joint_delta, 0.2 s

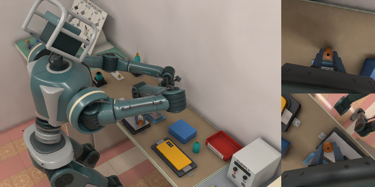R joints 102 32 -122 122 -96 63 -146, 347 -115 53, 1 0 -100, -82 57 -1, 27. L joints 72 -13 -77 37 -114 86 44, 548 -69 30, 0 0 -100, -7 -100 0, 27. Torso joints 330. Base. Camera -321 -1067 1203, 44 63 -64, 82 -57 0

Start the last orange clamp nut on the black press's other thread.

R498498499500497499503495 L509559511624508551600494
